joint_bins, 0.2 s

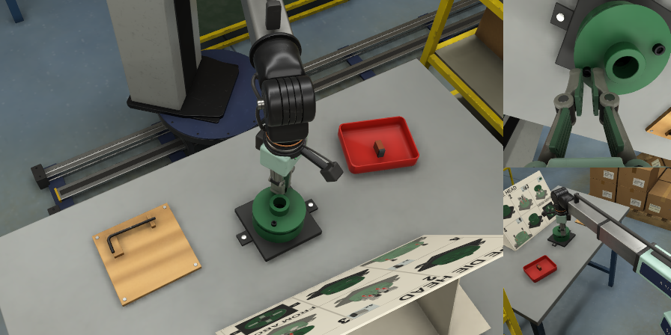R joints 67 92 192 192 0 -92 -47, 383 -774 74, 0 0 -100, -34 -94 0, 8. Torso joints 650. Base. Camera 460 -1328 944, -13 55 -83, 97 24 1

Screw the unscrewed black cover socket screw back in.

127 128 128 127 128 128 217 0 128 128 128 128
